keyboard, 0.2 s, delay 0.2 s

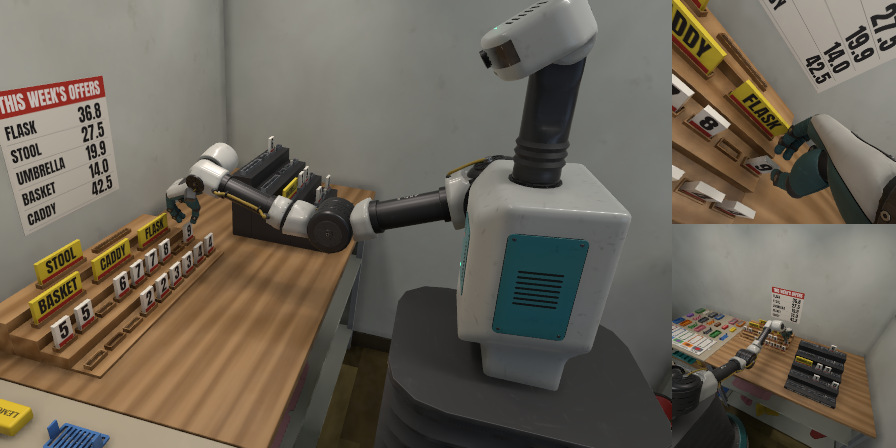R -346 516 1007, 0 96 28, -97 -7 24, 19, tips 15 30 124, 24 64 126, 6 64 126, -10 41 66, -21 39 59. Base. Camera 619, 4 44 89, 100 -9 0

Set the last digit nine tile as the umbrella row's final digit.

> f11 x10 thumb 0 5 0 index 0 -7 0 middle 0 -6 0
